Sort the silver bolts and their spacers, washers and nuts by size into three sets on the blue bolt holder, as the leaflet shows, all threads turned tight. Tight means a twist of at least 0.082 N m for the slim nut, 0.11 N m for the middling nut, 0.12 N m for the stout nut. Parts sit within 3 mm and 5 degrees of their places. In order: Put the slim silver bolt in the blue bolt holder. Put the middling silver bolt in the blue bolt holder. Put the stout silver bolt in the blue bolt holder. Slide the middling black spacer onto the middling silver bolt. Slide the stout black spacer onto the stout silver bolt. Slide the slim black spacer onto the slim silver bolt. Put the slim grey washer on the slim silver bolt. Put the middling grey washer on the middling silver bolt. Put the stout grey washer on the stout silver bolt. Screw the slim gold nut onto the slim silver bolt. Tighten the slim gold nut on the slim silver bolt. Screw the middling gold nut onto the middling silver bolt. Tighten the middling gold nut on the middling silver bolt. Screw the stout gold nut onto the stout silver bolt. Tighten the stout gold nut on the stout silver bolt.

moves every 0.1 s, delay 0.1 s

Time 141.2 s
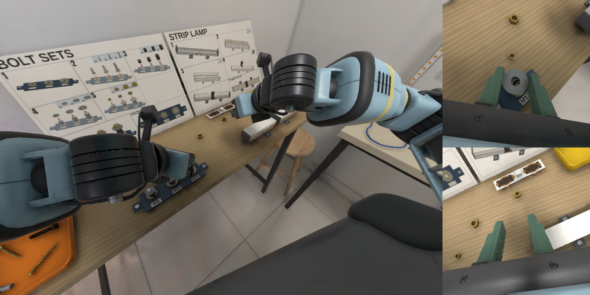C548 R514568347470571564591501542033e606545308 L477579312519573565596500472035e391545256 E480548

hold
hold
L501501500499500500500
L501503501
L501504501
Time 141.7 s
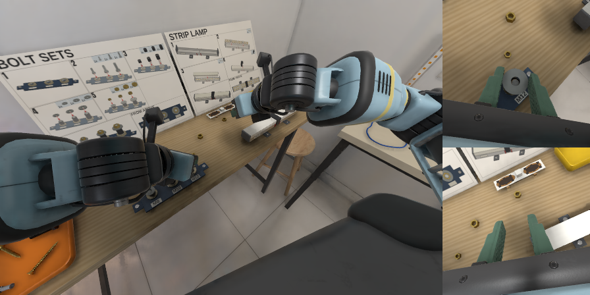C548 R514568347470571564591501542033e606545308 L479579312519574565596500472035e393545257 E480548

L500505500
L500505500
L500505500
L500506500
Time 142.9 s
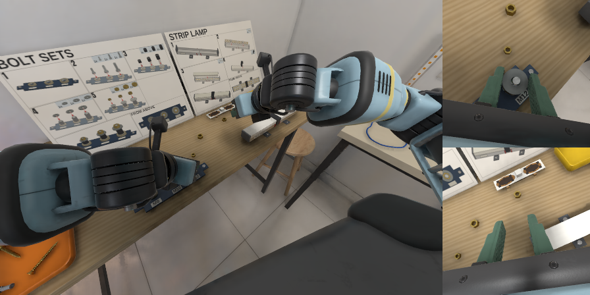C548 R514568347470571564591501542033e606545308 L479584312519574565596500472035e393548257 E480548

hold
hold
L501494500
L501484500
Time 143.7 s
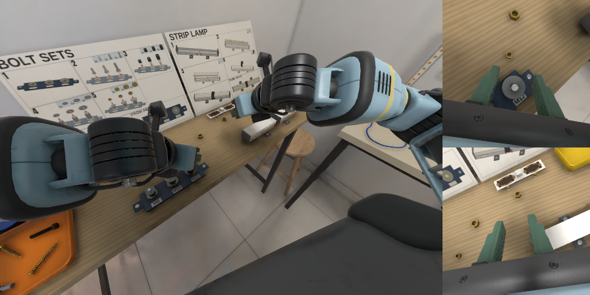C548 R514568347470571564591501542033e606545308 L479580315515581556598494481048e397544260 E480548

L499507517471476498500
L499509516472476500500
L500510515475478502500
L499511512481483503500
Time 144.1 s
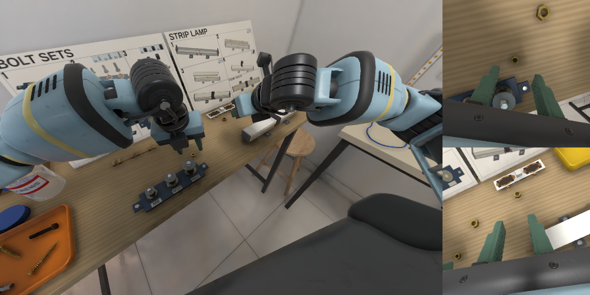C548 R514568347470571564591501542033e606545308 L478583323506598519597491520048e412541269 E480548

L499509507489489503500
L499505503495495502500
hold
hold
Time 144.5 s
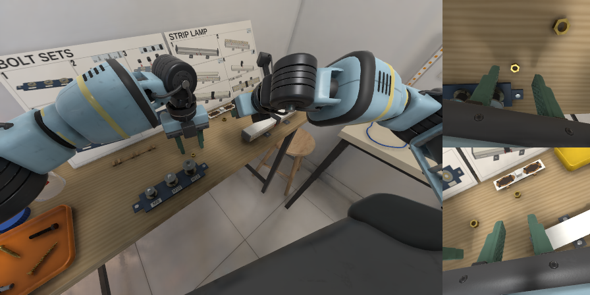C548 R514568347470571564591501542033e606545308 L478587326500600500592500539048e422541273 E480548

L499505500501498500480
L499511500501497500500
L499514500501498500500
L499514500
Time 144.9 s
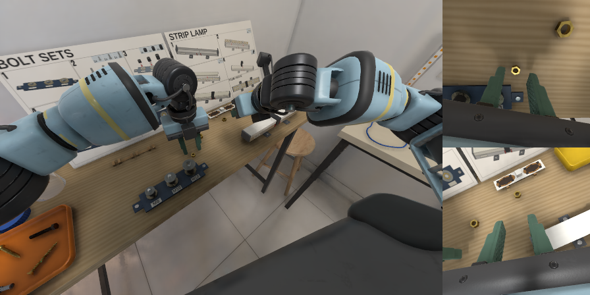C548 R514568347470571564591501542033e606545308 L478589326500600500591500541028e422543273 E480548

L499511500500499500500
L500507500
L500504500
hold
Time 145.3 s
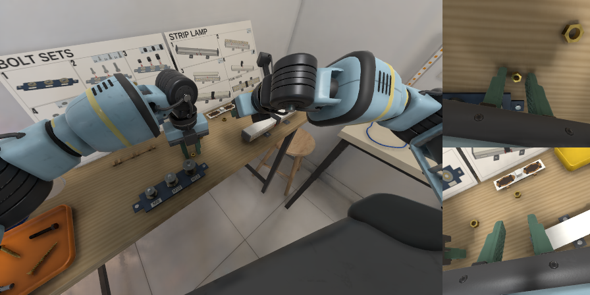C548 R514568347470571564591501542033e606545308 L478594326500600501591500542028e422545273 E480548

hold
hold
L500500500500500500482
hold
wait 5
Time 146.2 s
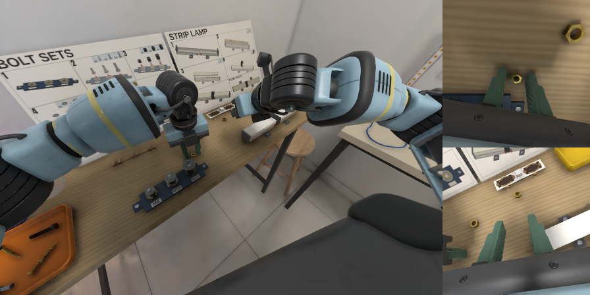C548 R514568347470571564591501542033e606545308 L477594326500600501591500542026e421545273 E480548

hold
L500494499500498500500
L499484497500494500497
L493476490500486500500
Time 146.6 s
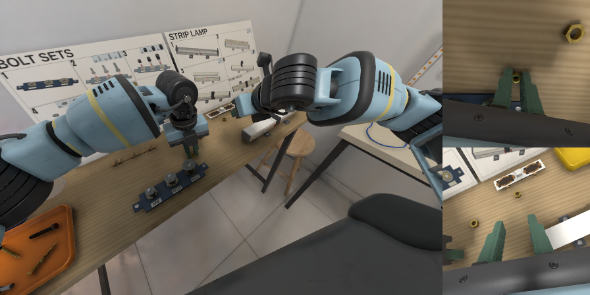C548 R514568347470571564591501542033e606545308 L477593326500600501590500543013e421545273 E480548

L486472480499474500500
L481476472499466500500
L479483468499463500500
L478489467499462500500e466486482
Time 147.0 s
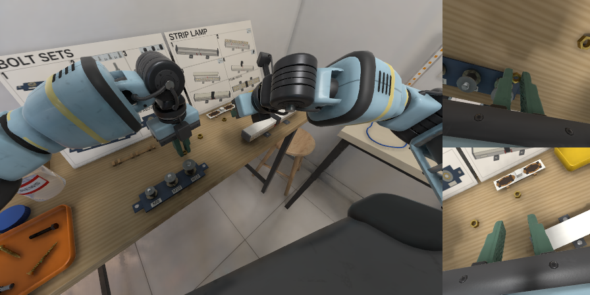C548 R514568347470571564591501542033e606545308 L472583318500600501570499571013e413541270 E480548

L477494466499461500500e468485481
L477498465498461501500
L476503464498462501500
L478507467499468500500
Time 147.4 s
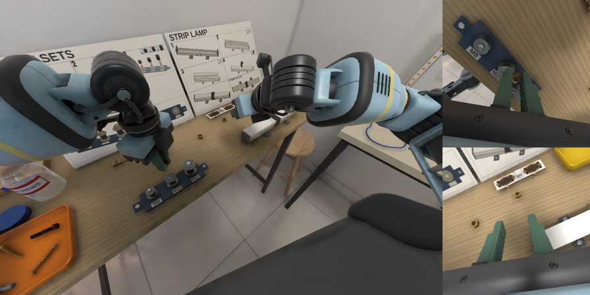C548 R514569347470571564591501542033e606545308 L462580304499600501519499598013e398537261 E480548

L483510474499477500500
L490509484499487500500
L496505494499494500500
hold
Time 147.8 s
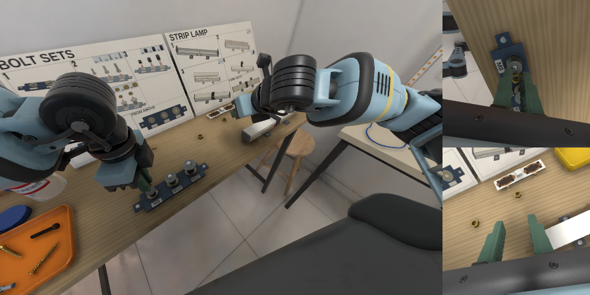C548 R514569347470571564591501542033e606545308 L455583293499600501483499599013e389539254 E480548

hold
L500500499499501500500
hold
hold
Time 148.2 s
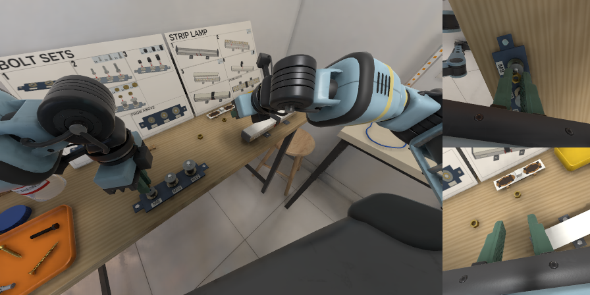C548 R514569347470571564591501542033e606545308 L454583293499600500482500598013e389539253 E480548

L500504500500500500497
L500507500501500500497
L499507500501500500497
L499505500500500500497
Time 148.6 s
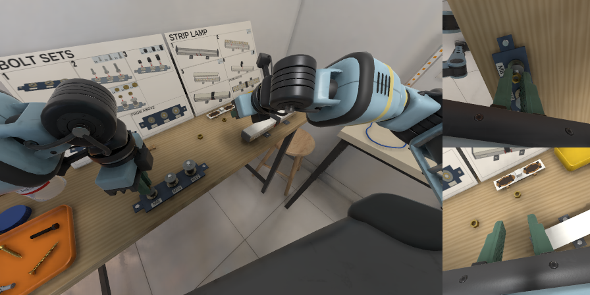C548 R514569347470571564591501542033e606545308 L455585293499600500482500598013e389540253 E480548

L500504500500500500497
L500503500500504500497
L500502500500523500500
L500502501500543499500
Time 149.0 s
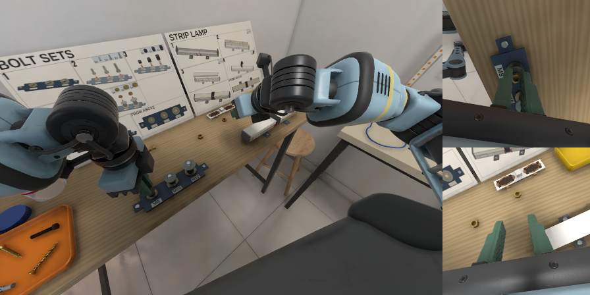C548 R514569347470571564591501542033e606545308 L454587293499600500485500599013e388541253 E480548

L500502501500553499500e500500500
L500502501501555500497
L501502501501556500497
L501502501501556500500
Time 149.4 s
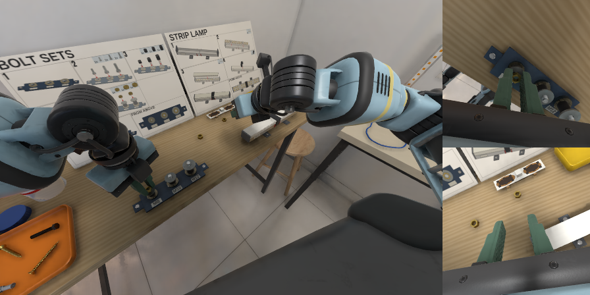C548 R514569347470571564591501542033e606545308 L454587293500600500554500584013e388541253 E480548

L501502501501556499497
L501502500500556499500e500499500
L501502500500556500500
L501502500501556500500
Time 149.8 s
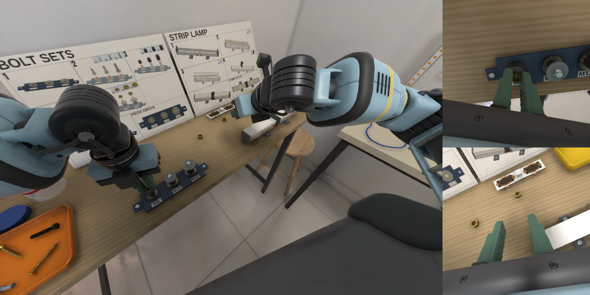C548 R514569347470571564591501542033e606545308 L455587293500600500599500517013e389542254 E480548

L501502500501555499497
L501502500500556499500
L501502500500556500500e499500500
L501502499501556500500
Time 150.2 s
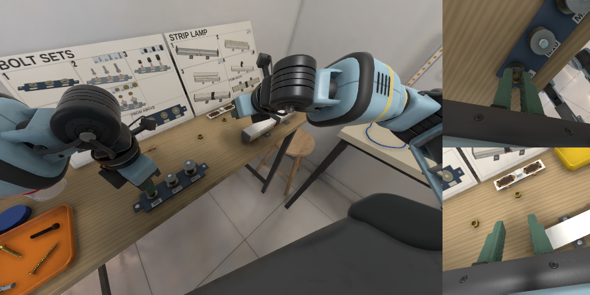C548 R514569347470571564591501542033e606545308 L455587293500600500579500439013e389543254 E480548

L500502499501555499500
L500502499500556499500
L500502499500556500500e500499500
L500502499501556500500
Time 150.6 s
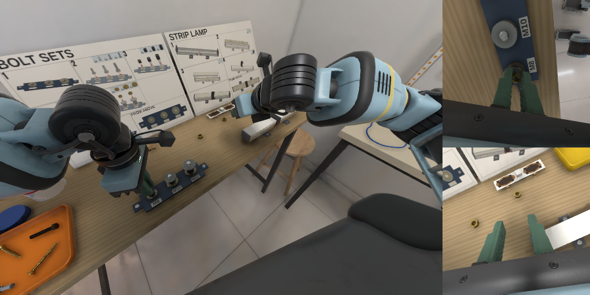C548 R514568347470571564591501542033e606545308 L455586293500600500508500400013e389543254 E480548

L500502499501556499500
L499502499500555499500
L499501499500556500500e500500500
L499501499500556500497
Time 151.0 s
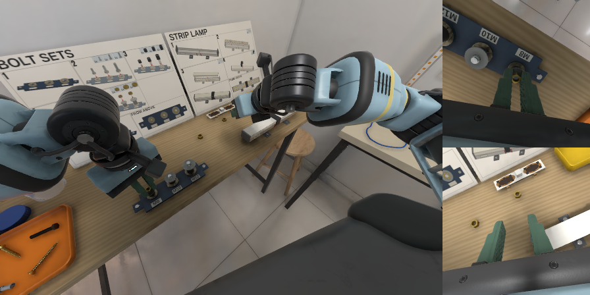C548 R514568347470571564591501542033e606545308 L455587292500600500432500427013e389543253 E480548

L499501500501555500497
L499501500501555500497e499500499
L499501500500556500500
L499501500500555500500
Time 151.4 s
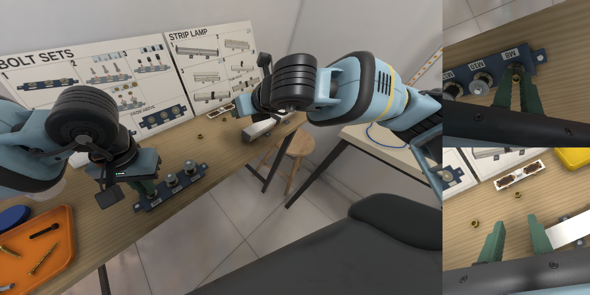C548 R514568347470571564591501542033e606545308 L455586292500600501400500501013e389543253 E480548

L499501501500555499500
L499501501500551499497e499499499
L499501500501532500500
L500501500
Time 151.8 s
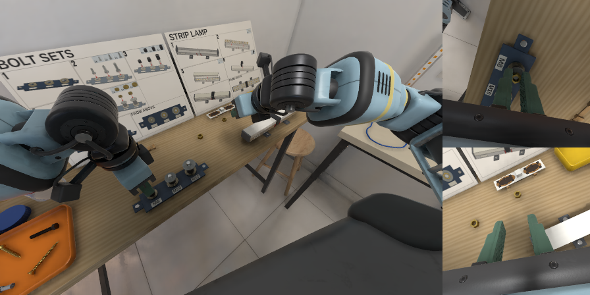C548 R514568347470571564591501542033e606545308 L455587292500600500432500573013e388543253 E480548

L500501500500502500500
hold
hold
L500501500500499500508
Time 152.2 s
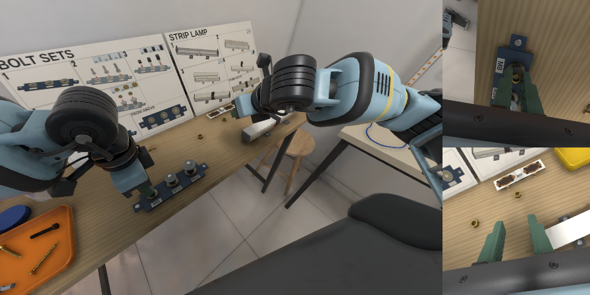C548 R514569347470571564591501542033e606545308 L454587292500600500440500580013e388543253 E480548

hold
hold
hold
L500499500500496500500
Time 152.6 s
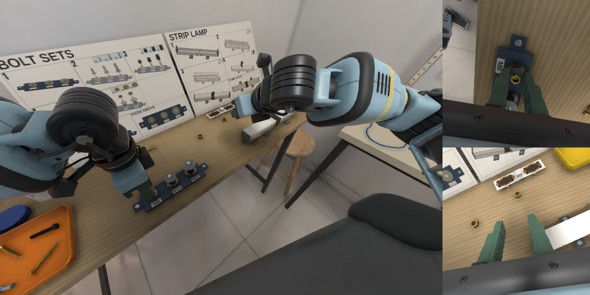C548 R514568347470571564591501542033e606545308 L454587292500600500440500580021e388543253 E480548

L501499501500476500500
L501499502499454500500
L501500501499444500500
L501500500499443501500
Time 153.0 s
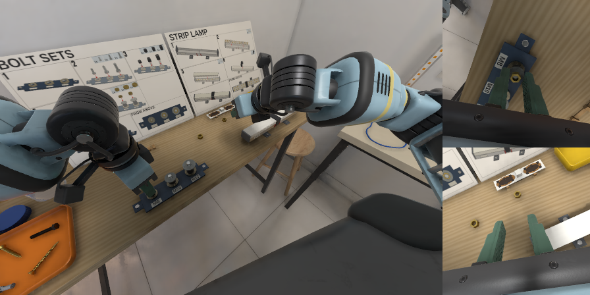C548 R514568347470571564591501542033e606545308 L455587293500600500416500554021e389543253 E480548

L501500500499443501500
L500500500499442500500e500496500
L500500500500442500500
L500500500500442500500
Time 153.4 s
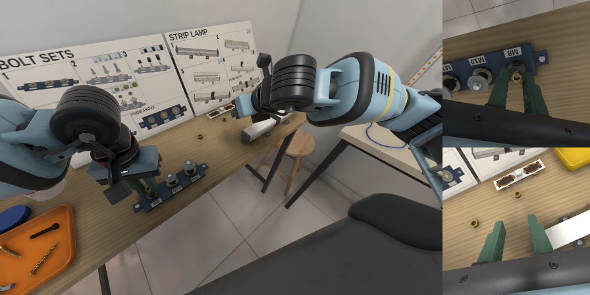C548 R514569347470571564591501542033e606545308 L455587293500600500405500470021e389543254 E480548

L500500500499442500500
L500500500499442500500
L500500500499442501500
L500500500499443501500
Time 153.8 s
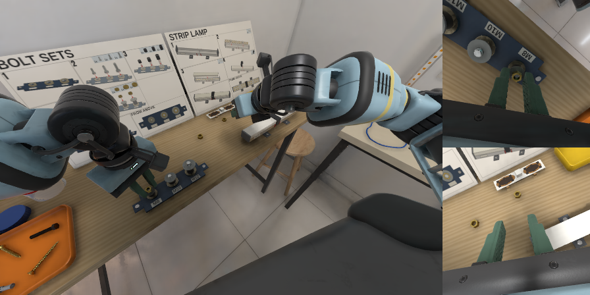C548 R514568347470571564591501542033e606545308 L455587293500600500462500408021e389543253 E480548

L500500500500443500500e499497499
L500500500500442500500
L500500499499442500500
L500500499499442500500
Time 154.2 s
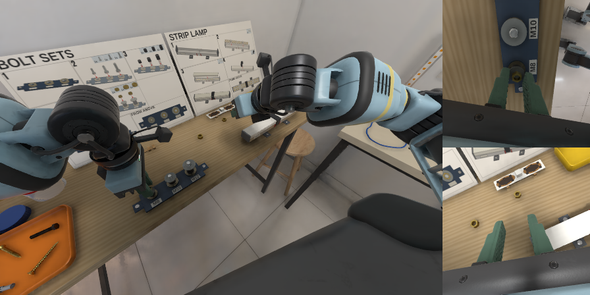C548 R514568347470571564591501542033e606545308 L455587293500600501546500411021e389542253 E480548

L500500500499442501500
L500500500499442501500
L500500500499442500500e500496500
L500500500500442500500
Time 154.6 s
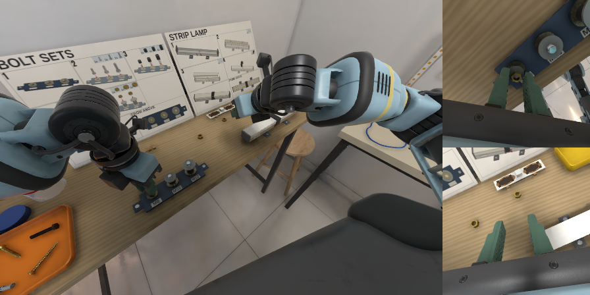C548 R514568347470571564591501542033e606545308 L455587292500600500598500478021e389542254 E480548

L500500500500443501500
L500500500499443501500
L500500500499442500500
L500500500499446500500
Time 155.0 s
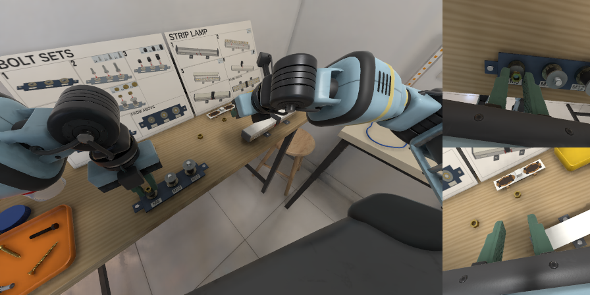C548 R514568347470571564591501542033e606545308 L455586292500600500580500560021e389541253 E480548

L500500500500466500500
L500500500500488500500
hold
hold
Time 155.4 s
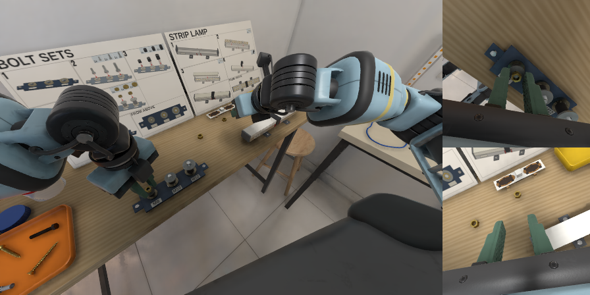C548 R514568347470571564591501542033e606545308 L455586292500600500539500592021e388541253 E480548

L500500500500500500489
hold
hold
hold
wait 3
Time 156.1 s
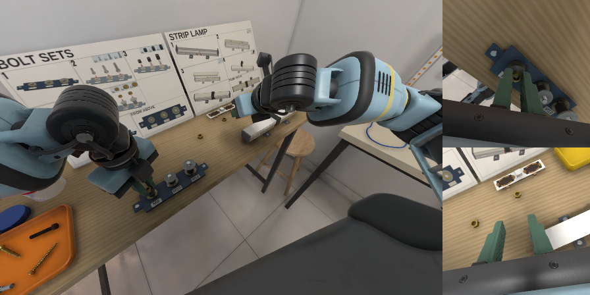C548 R514568347470571564591501542033e606545308 L455586292500600500539500592013e388541253 E480548

hold
L500500500500513500497
L500500501500537500497e501498501
L500500501501552500497
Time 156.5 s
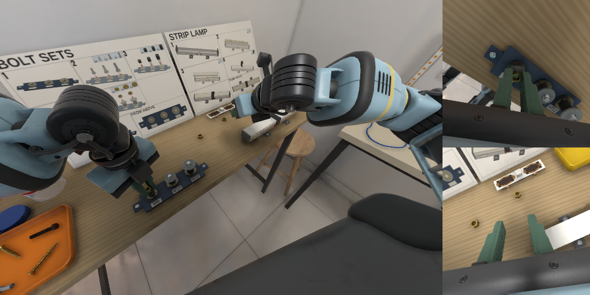C548 R514568347470571564591501542033e606545308 L455586292500600500552500585013e389542253 E480548

L500500500501557500497
L500500500501558500506
L500500500501558500500e499499499
L500500500501558499500
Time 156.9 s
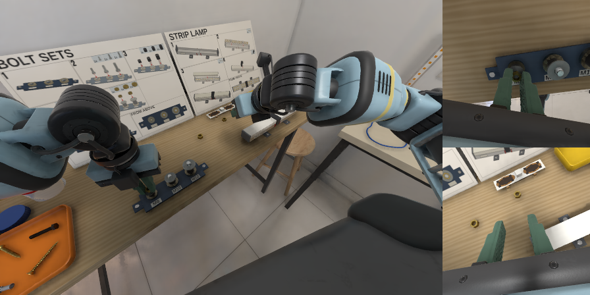C548 R514568347470571564591501542033e606545308 L455586292499600500599500516013e389542253 E480548

L500500500500558499500
L500500500500558500500
L500500500501558500500e500499500
L500500500501558499500
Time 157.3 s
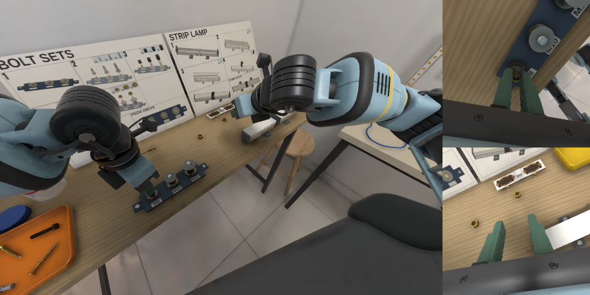C548 R514569347470571564591501542033e606545308 L455587292499600500576500435013e389543254 E480548

L500500500501558499500
L500500500501558500500
L500500501500558500500e501498501
L500500501500557500500
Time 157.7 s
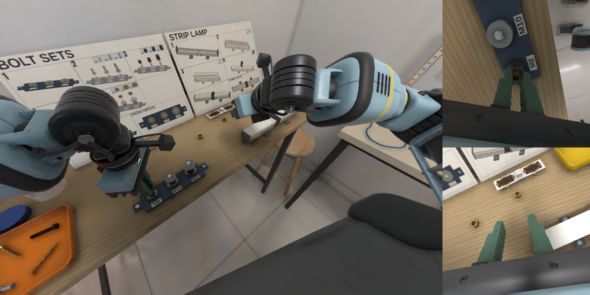C548 R514569347470571564591501542033e606545308 L455587292500600500498500400013e389543253 E480548

L500500500501558499500
L500500500501558499500
L500500500501558500500e500499500
L500500500501558500500
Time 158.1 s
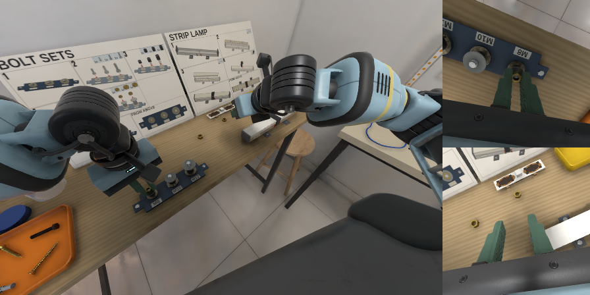C548 R514569347470571564591501542033e606545308 L455587293500600500422500437013e389543253 E480548

L500500500500558500500
L500500500500558500500
L500500500500557500500e501498501
L500500500501558500500
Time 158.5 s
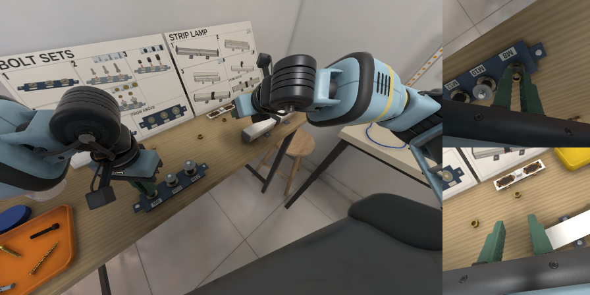C548 R514569347470571564591501542033e606545308 L455587293500600500402500519013e389544254 E480548

L500500500501558499500
L500500500500545500500
L500500500500522500500
hold
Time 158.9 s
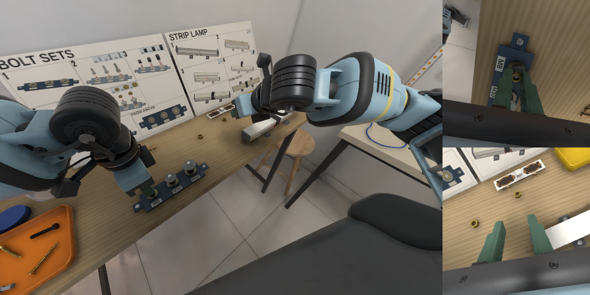C548 R514568347470571564591501542033e606545308 L455587293500600500439500579013e389544254 E480548

hold
L500500500500500500510
L500500500500500500509
hold
